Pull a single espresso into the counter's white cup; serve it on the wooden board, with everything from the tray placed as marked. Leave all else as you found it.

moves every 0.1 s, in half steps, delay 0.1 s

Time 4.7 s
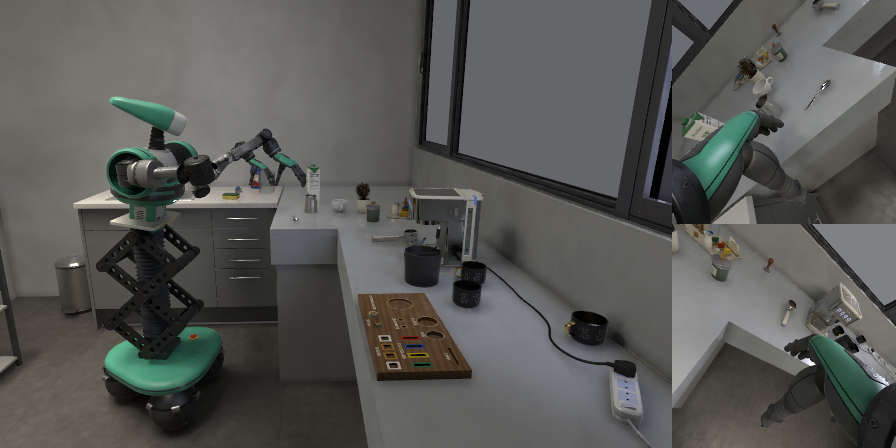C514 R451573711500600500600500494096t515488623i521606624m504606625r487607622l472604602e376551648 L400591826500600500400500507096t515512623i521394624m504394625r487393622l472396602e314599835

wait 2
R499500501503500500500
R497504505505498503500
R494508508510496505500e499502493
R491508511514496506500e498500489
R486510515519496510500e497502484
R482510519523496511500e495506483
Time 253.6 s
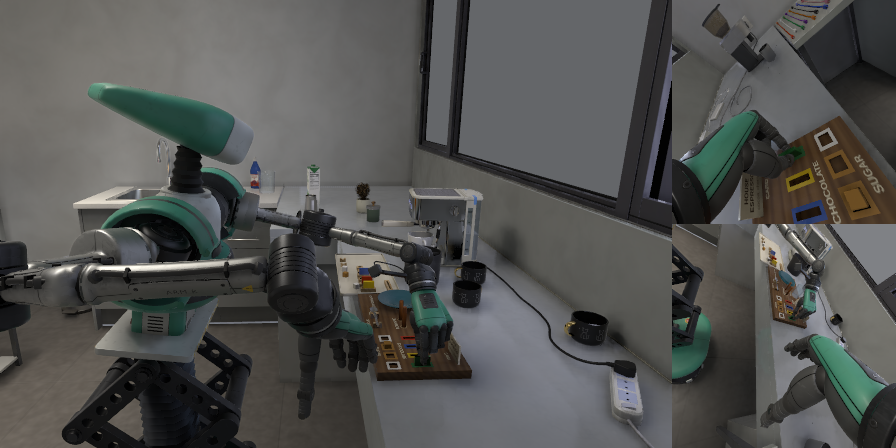C514 R499585378500600500544500590096t515488623i521606624m504606625r487607622l472604602e409541354 L549622456502600494486506599000t515463624i516446626m506455563r490457556l478458551e488576542

hold
Lt501495498i501506498
Lt499500500i500501500
Lt500501500i500499500
Lt500501500i500498500
Lt501502500i500498500
Lt500503500i499497500
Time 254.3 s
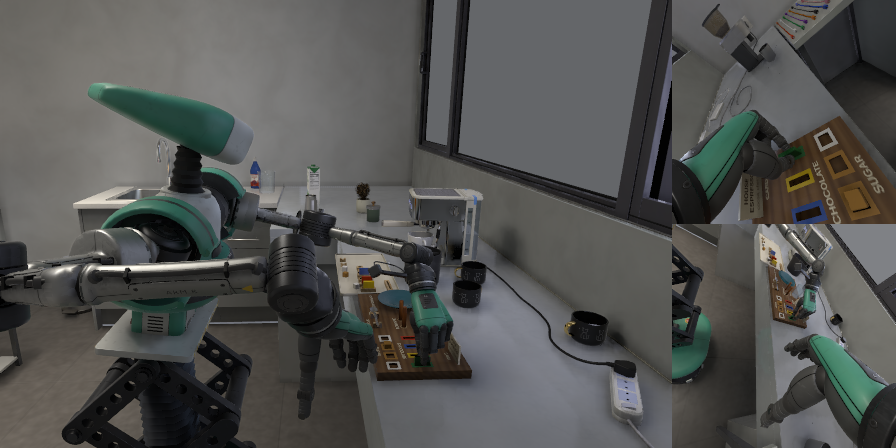C514 R499585378500600500544500590096t515488623i521606624m504606625r487607622l472604602e409541354 L549622456502600494486506599001t515465625i516444626m506455563r490457556l478458551e488576542

Lt500506500i499493500m500502503r500502503l500501503
Lt500503500m500501503r500503504
Lt500502500i499496500m500501507r500502507l501502506
Ll501501503
Lm500500503r500500504
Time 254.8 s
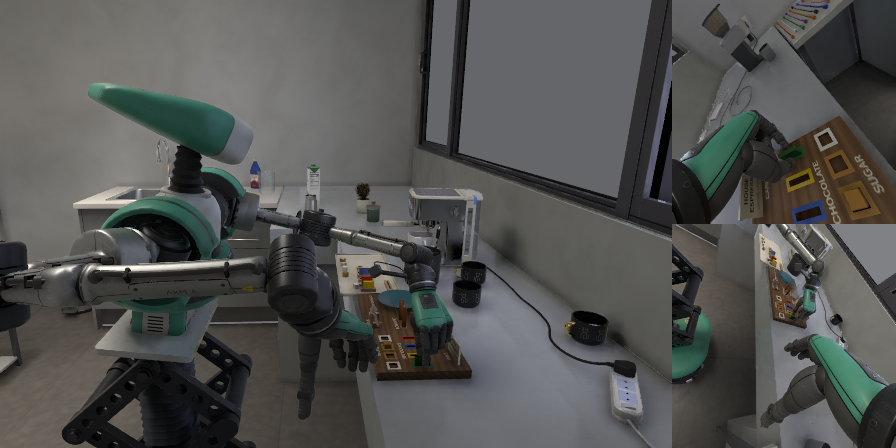C514 R499585378500600500544500590096t515488623i521606624m504606625r487607622l472604602e409541354 L549622456502600494486507599008t515469625i515437626m507456569r490460563l478460556e488576542

Lm500500502l500500502
L500488500m500500502r500500502
L500472500r500500502
L500450500m500500502l500500501
L500434500m500500502
L498428510l501500501
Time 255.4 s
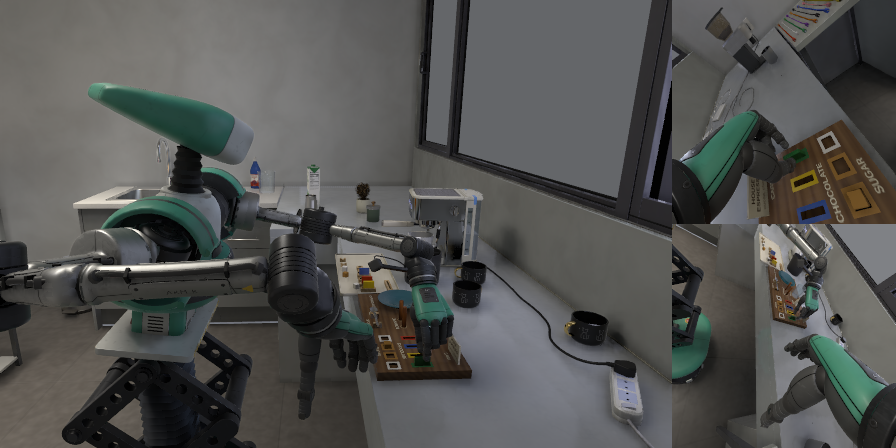C514 R499585378500600500544500590096t515488623i521606624m504606625r487607622l472604602e409541354 L549615456502600494486507599008t515470625i515437626m507457572r490460566l478460558e489573543

L494432529m499500502
L488446556
L483468580m500500501l500501501e483490574
L480490598e474500585
L477506606e465508587
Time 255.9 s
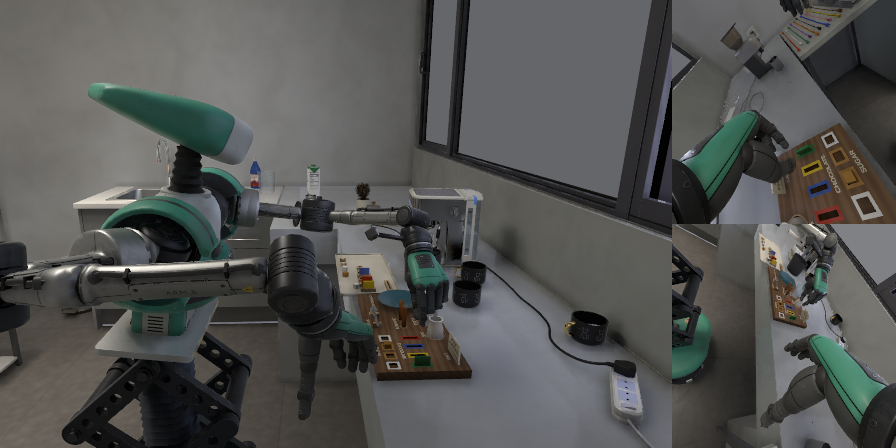C514 R499585378500600500544500590096t515488623i521606624m504606625r487607622l472604602e409541353 L546602469503600494486507599008t515470625i515437626m506457574r490460566l479461559e486569558

L476514608500500503500e460514584
L476516608e456512580
L478514608e452510572
L478512608e448506568
L477514609e447504564
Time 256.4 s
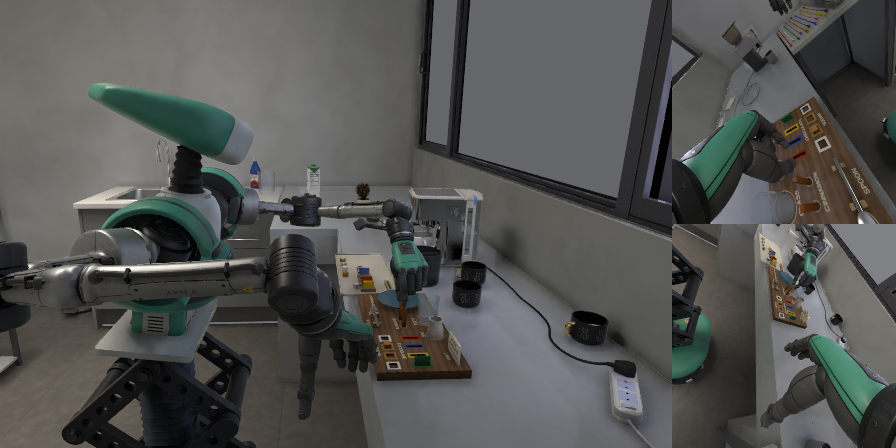C514 R499585378500600500544500590096t515488623i521606624m504606625r487607622l472604602e409541353 L540604497502600493486507599008t515470625i515437626m507457574r490460566l478461560e474572578

L476516608500502503500e446504559
L477514606e445502552
L478514608e443498548
L478512608
L477514606
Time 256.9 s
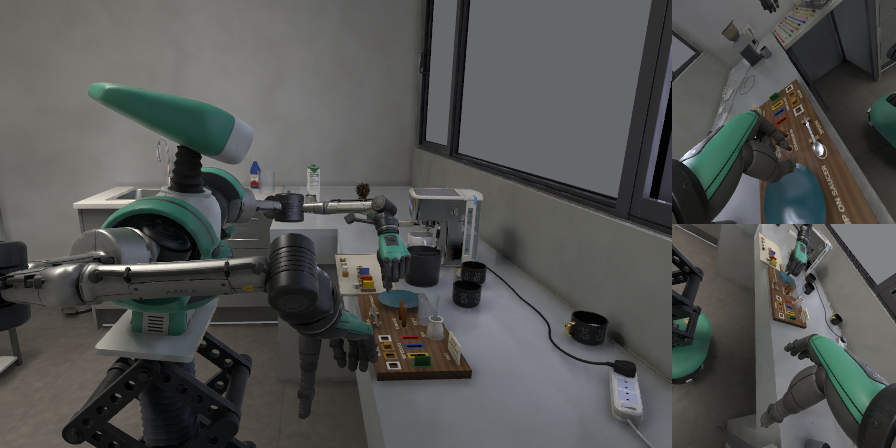C514 R499585378500600500544500590096t515488623i521606624m504606625r487607622l472604602e409541354 L535608522502600493487507599008t515470625i515437626m507457574r490460566l478461560e462572590

L477514606
L477514606
L477514604
L480516598500500503500
L483518583
